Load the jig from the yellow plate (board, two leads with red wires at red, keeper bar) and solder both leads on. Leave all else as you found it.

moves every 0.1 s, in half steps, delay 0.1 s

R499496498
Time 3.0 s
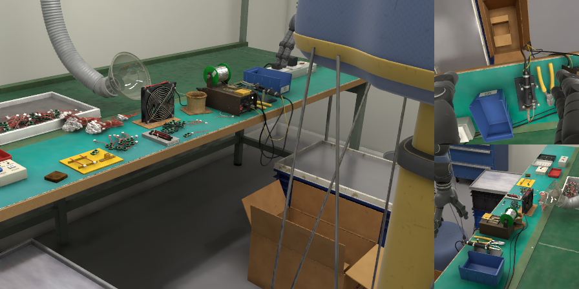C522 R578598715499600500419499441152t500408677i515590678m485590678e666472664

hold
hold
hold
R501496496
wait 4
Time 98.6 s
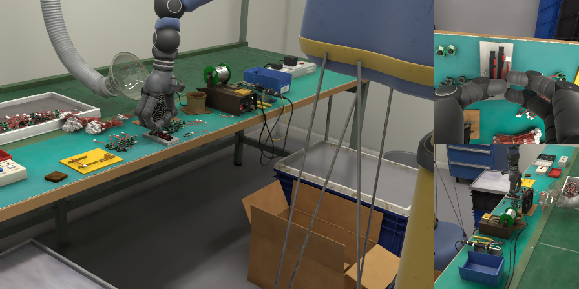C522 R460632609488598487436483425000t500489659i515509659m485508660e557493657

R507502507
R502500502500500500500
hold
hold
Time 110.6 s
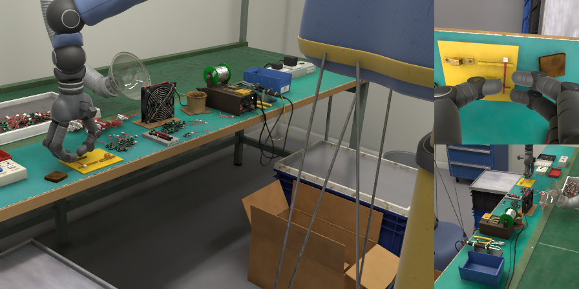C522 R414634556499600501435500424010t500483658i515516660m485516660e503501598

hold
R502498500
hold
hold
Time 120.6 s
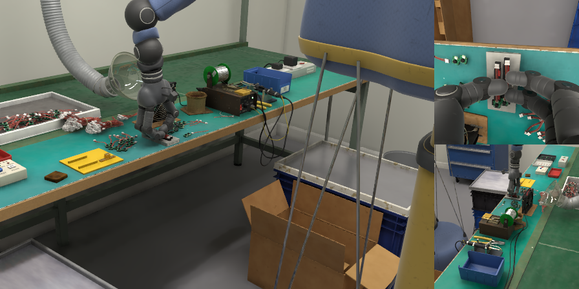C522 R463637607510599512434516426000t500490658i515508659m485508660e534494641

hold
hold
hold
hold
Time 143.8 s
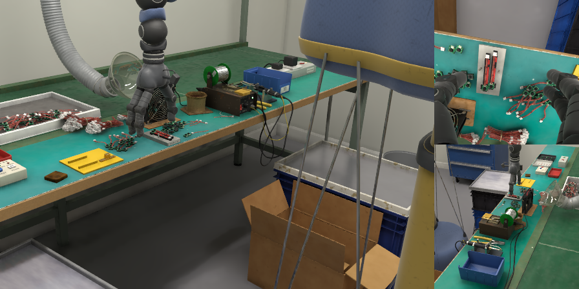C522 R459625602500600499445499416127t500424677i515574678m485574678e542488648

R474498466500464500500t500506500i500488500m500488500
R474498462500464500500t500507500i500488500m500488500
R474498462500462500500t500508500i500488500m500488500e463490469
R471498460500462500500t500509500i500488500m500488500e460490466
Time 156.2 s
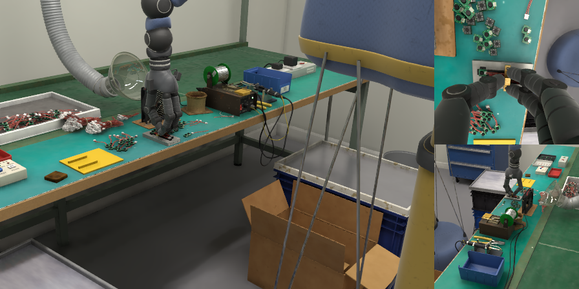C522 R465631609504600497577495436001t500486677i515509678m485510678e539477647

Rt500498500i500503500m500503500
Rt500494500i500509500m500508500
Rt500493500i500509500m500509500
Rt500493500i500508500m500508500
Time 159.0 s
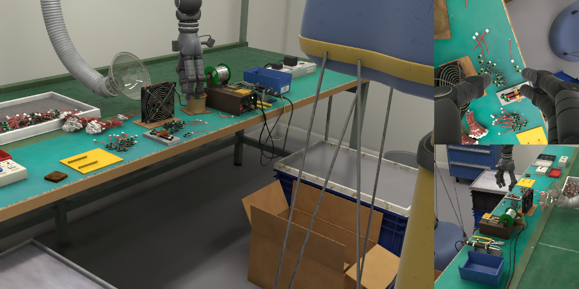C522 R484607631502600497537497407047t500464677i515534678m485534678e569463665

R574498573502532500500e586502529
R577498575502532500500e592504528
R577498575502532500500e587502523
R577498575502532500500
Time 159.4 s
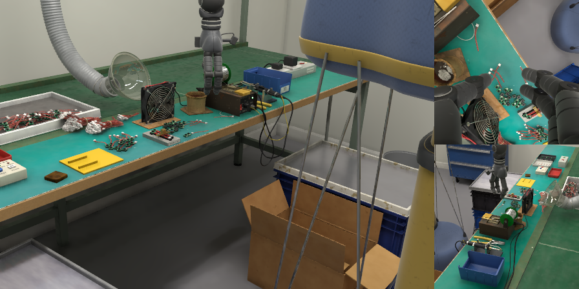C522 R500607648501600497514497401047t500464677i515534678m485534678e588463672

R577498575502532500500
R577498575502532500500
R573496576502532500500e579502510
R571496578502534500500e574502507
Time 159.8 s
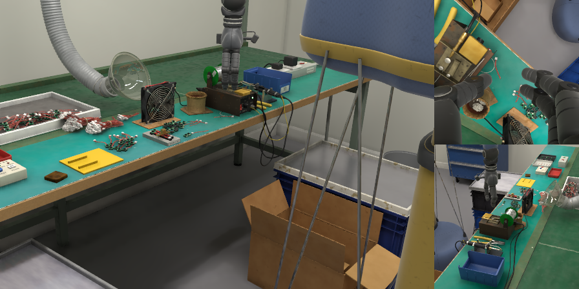C522 R516607664500600498490498400047t500464677i515534678m485534678e607463675

R563496581502534500500e563502504
R558498588502534500500
R549496591502532500500
R547496594502532500500
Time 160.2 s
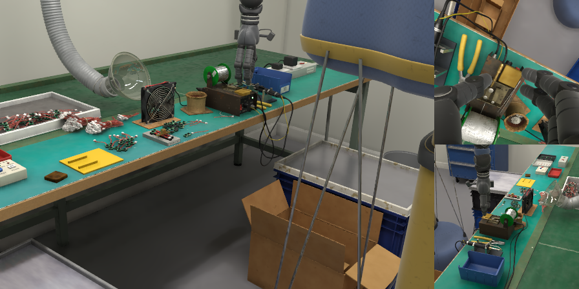C522 R530607683500600498466498406047t500464677i515534678m485534678e622463676

R545498594502532500500
R540502587502532500500e514508500
R536510575504532499500
R529516558504528499500
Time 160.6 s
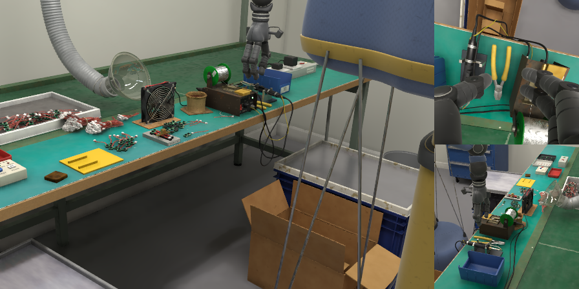C522 R539608701500600498447498415047t500464677i515534678m485534678e629465676

R521518533502520500500
R512514514502514500500
R507506503
R502500498502502500500
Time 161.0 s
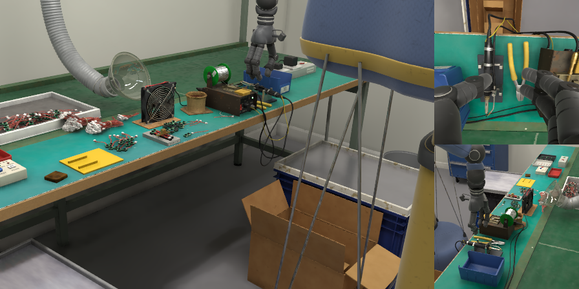C522 R545612712500600499432499427047t500464677i515534678m485534678e631468676

hold
hold
hold
hold
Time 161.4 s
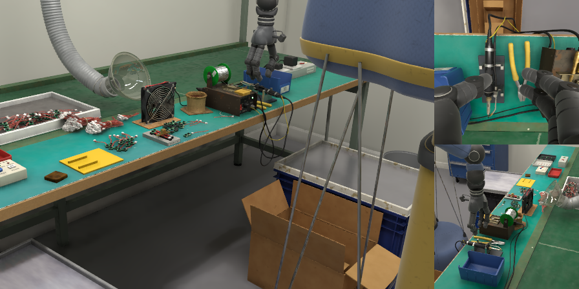C522 R545613712500600500431500428047t500464677i515534678m485534678e631468676

hold
hold
hold
R501500506503500504500
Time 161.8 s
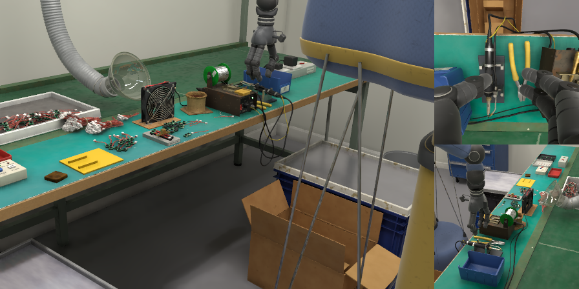C522 R545613712500600500431500428047t500464677i515534678m485534678e631469676

R504506515507500507500
R508514527512502512500
R508520535515502516500
R508524537515500516500
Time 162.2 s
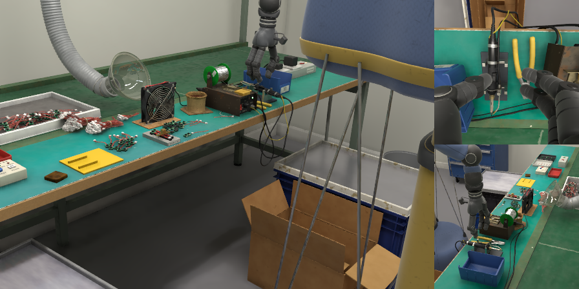C522 R546615716495600505431500428047t500464677i515534678m485534678e635470676

R507524533514500514500e528520496
R503526520510500511500e510520498
R501528508e500520498
R500532500503500504500e494528499
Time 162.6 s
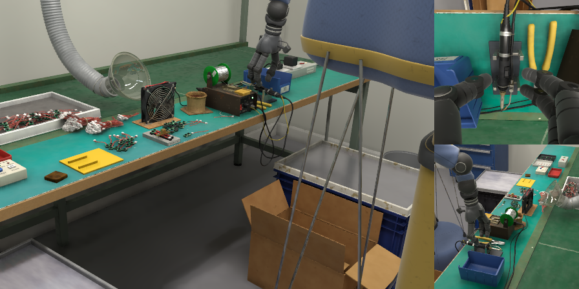C522 R546620723486598513430500428047t500464677i515534678m485534678e640473675

R498528500e486522500
R502524498
R500514498
R501504496
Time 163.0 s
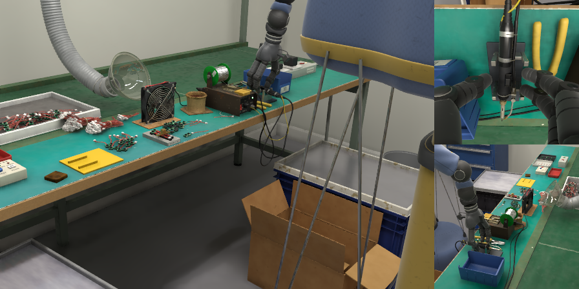C522 R547628724485598514430499428047t500464677i515534678m485534678e639477675

R499498496
hold
Rt500505500i500496500m500496500
Rt500506500i500495500m500495500
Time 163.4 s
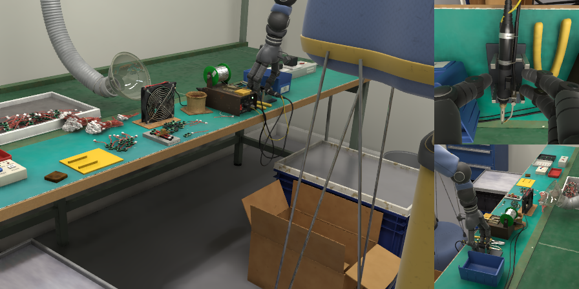C522 R547629724485598514430499428047t500464677i515534678m485534678e639477675

Rt500506500i500495500m500495500
Rt500506500i500495500m500495500
Rt500506500i500495500m500495500
Rt500506500i500495500m500495500
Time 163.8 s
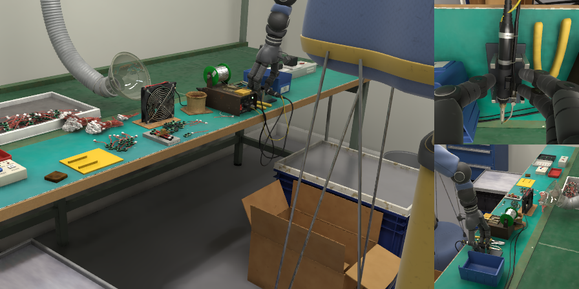C522 R547629724485598514430499428034t500471677i515528678m485529678e639477675

Rt500506500i500495500m500495500
Rt500501500i500495500m500499500
Ri500495500
Rt500507498i500497499m500495499
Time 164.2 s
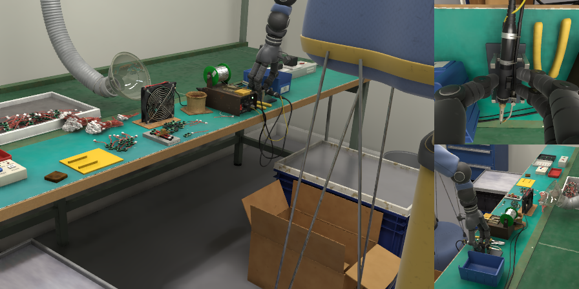C522 R547629724485598514430499428025t500476677i515523678m485525678e639477675

Rt500517493i500491496m500488496
Rt500526489i500485494m500482494
Rt500526489i500482493m500480493
hold
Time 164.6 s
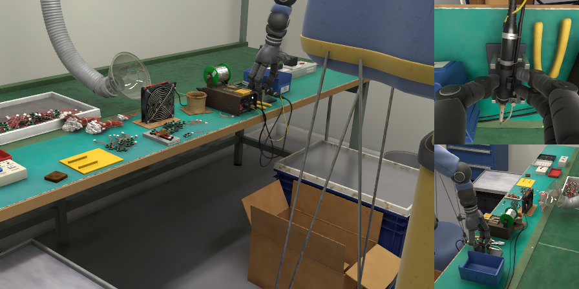C522 R547629724485598514430499428022t500479676i515522678m485524678e639477675

Rt500524489i500481493m500479492
hold
hold
hold
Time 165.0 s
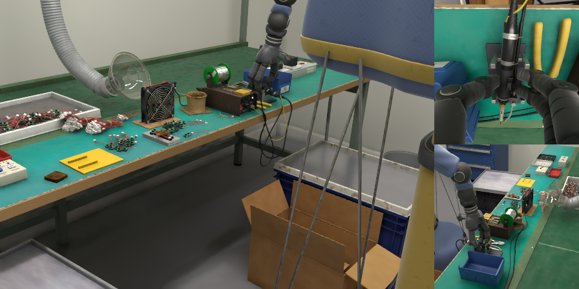C522 R547629724485598514430499428021t500479676i515522678m485524678e639477675

hold
R500494498
hold
hold
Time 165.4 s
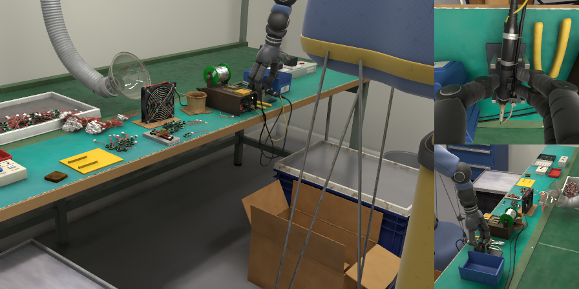C522 R547629724485598514430499428021t500479676i515522678m485524678e639477675

hold
hold
hold
R501490496
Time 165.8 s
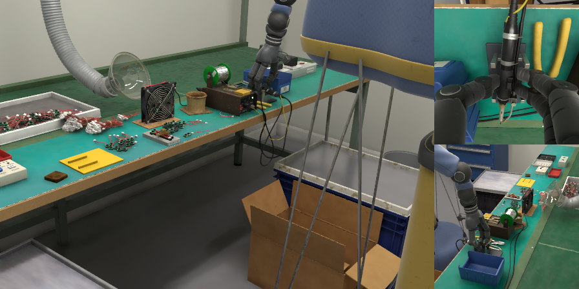C522 R546629724485598514430499428021t500479676i515522678m485524678e639477675

R501482496
R499472496
R501464494
R503456481500498498500
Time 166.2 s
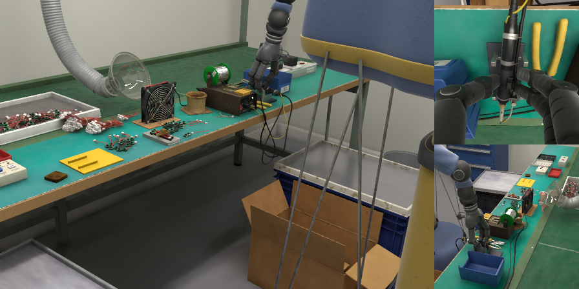C522 R547626724485598514430499428021t500479676i515522678m485524678e640476675

R507452465497494496500
R509450444495490493500
R513454427494486491500e510476500
R515458413493484491500e508474501
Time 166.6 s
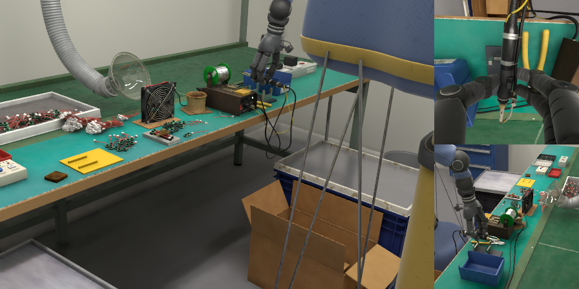C522 R548617717487598512433500425021t500479676i515522678m485524678e645471675

R516458406492482489500
R515456404492482489500
R513462403490482487500
R508462410487482484500
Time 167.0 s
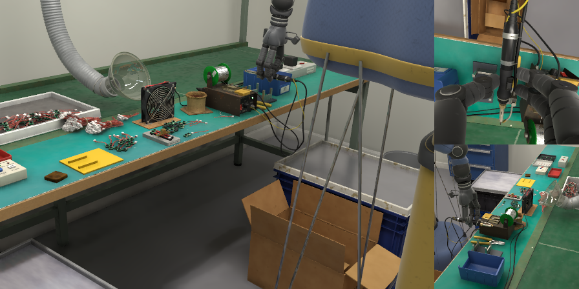C522 R551608698492599507443501418021t500479676i515522678m485524678e649465674

R501462417487482480500e453478508
R492466424488484476500e425476510
R485470431485484472500e405478511
R483474442485486468500
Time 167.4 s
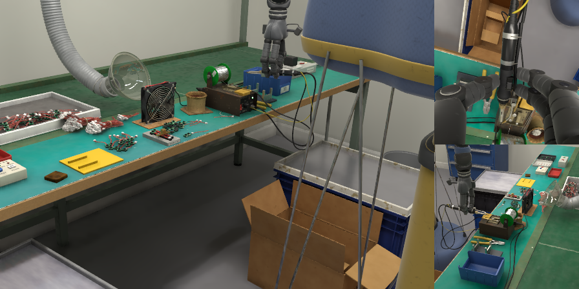C522 R553602683502600500453501412021t500479676i515522678m485524678e642461675

R482480452485486468500
R486488460487488470500
R489494471490490475500
R494500485493492481500e422496496
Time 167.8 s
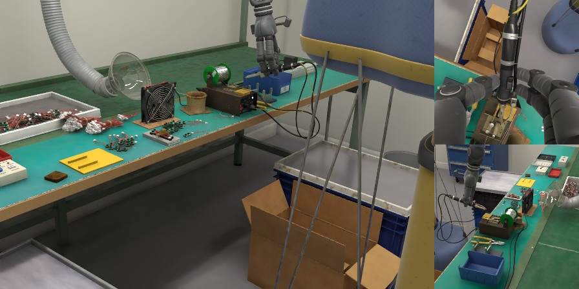C522 R549598670525596491464500407021t500479676i515522678m485524678e620458676

R497502492494496489500t500523490i500481492e438492494
R499500496497498494500
hold
R502496498
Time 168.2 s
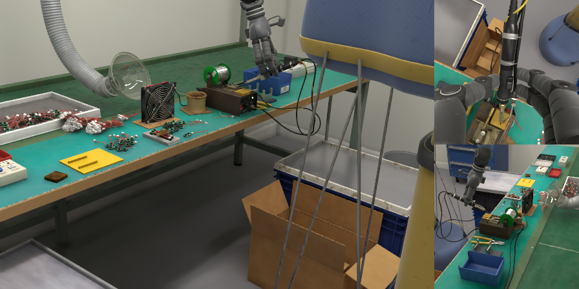C522 R549599669534593488467499405021t500479676i515522678m485524678e609456675

hold
hold
hold
hold
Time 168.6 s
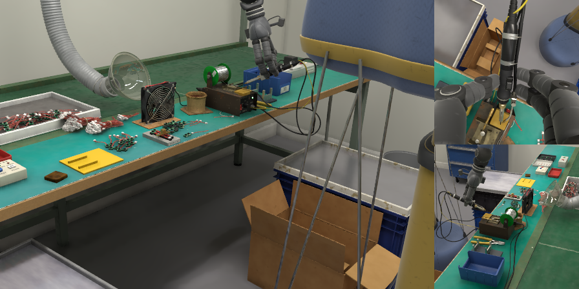C522 R549599669534593488468500405021t500479676i515522677m485524678e608456675

hold
R502502498
R502510498
R503518495500500498500
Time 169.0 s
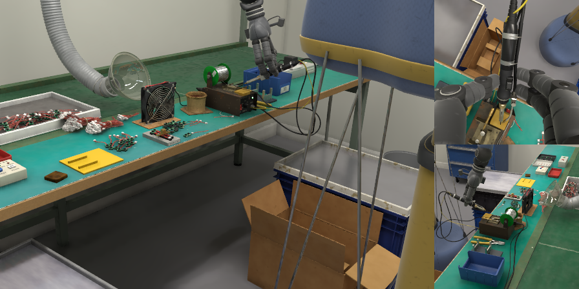C522 R549599669534593488468500405021t500479676i515522677m485524678e608457675

R503520495
R503518495
R502514498
R501508496
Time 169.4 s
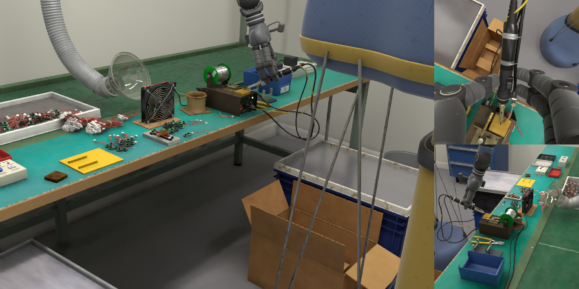C522 R550604668535593488468500405021t500479676i515522677m485524678e607460675

R501504496
hold
hold
hold
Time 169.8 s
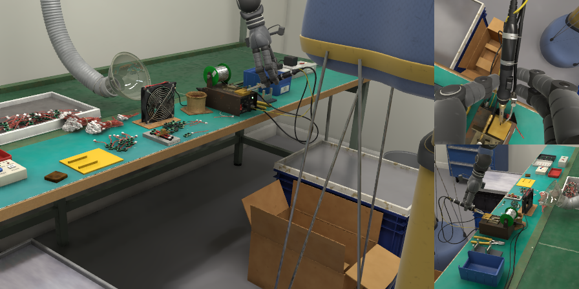C522 R550606668535593488468500405021t500479676i515522677m485524678e607461675

hold
hold
hold
R498496498
